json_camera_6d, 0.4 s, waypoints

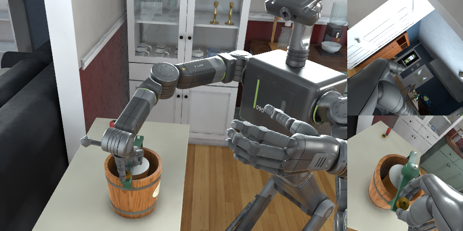R -157 188 1105, -4 87 50, 17 -48 86, 23, tips 16 28 124, 24 66 125, 6 67 126, -10 43 56, -22 42 51. L 137 6 569, -73 -49 48, 65 -26 72, 96, tips 15 12 123, 21 -106 124, 4 -106 125, -13 -107 122, -28 -104 102. Base. Camera 964, 4 -87 -50
{"right": {"position": [-0.157, 0.188, 1.105], "rotation": [-0.984, -0.124, 0.128, 0.173, -0.484, 0.858], "gripper": 0.023, "thumb": [0.016, 0.028, 0.124], "index": [0.024, 0.066, 0.125], "middle": [0.006, 0.067, 0.126], "ring": [-0.010, 0.043, 0.056], "little": [-0.022, 0.042, 0.051]}, "left": {"position": [0.137, 0.006, 0.569], "rotation": [0.226, -0.830, -0.510, 0.647, -0.263, 0.715], "gripper": 0.096, "thumb": [0.015, 0.012, 0.123], "index": [0.021, -0.106, 0.124], "middle": [0.004, -0.106, 0.125], "ring": [-0.013, -0.107, 0.122], "little": [-0.028, -0.104, 0.102]}, "base": [0.000, 0.000, 0.000]}

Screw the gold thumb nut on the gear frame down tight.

{"right": {"position": [-0.156, 0.189, 1.106], "rotation": [-0.970, 0.082, -0.229, -0.239, -0.492, 0.837], "gripper": 0.029, "thumb": [0.016, 0.025, 0.124], "index": [0.024, 0.069, 0.126], "middle": [0.006, 0.071, 0.126], "ring": [-0.010, 0.043, 0.055], "little": [-0.021, 0.041, 0.052]}, "left": {"position": [0.137, 0.006, 0.569], "rotation": [0.226, -0.831, -0.509, 0.647, -0.262, 0.716], "gripper": 0.096, "thumb": [0.015, 0.012, 0.123], "index": [0.021, -0.106, 0.124], "middle": [0.004, -0.106, 0.125], "ring": [-0.013, -0.107, 0.122], "little": [-0.028, -0.104, 0.102]}, "base": [0.000, 0.000, 0.000]}
